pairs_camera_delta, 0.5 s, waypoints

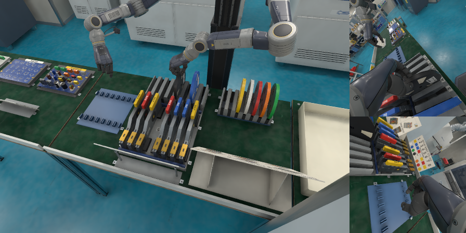R -337 -225 1069, -9 65 75, 46 70 -55, 16, tips 15 25 124, 15 68 125, 6 43 74, -10 40 66, -21 39 59. L 23 -225 1070, 6 59 81, 95 20 -23, 9, tips 15 -35 124, 23 -59 125, 6 -59 125, -10 -43 56, -22 -42 51. Base. Camera 1716, -7 -59 -80

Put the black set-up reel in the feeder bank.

R: position x=+0 y=+0 z=+0 rotation rx=+0.0 ry=+0.1 rz=-0.1 grip=-1 thumb thumb_x=+0 thumb_y=+0 thumb_z=+0 index index_x=+0 index_y=-2 index_z=+0 middle middle_x=+0 middle_y=+0 middle_z=+0 ring ring_x=+0 ring_y=+0 ring_z=-1 little little_x=+0 little_y=+0 little_z=-1 | L: position x=-1 y=-4 z=-7 rotation rx=-0.5 ry=-0.1 rz=+0.3 grip=+7 thumb thumb_x=+0 thumb_y=+3 thumb_z=+0 index index_x=+0 index_y=-3 index_z=+0 middle middle_x=+0 middle_y=-3 middle_z=+0 ring ring_x=+0 ring_y=+1 ring_z=+1 little little_x=+1 little_y=+1 little_z=+1 | base forward=+0 left=+0 turn_left=+0.0
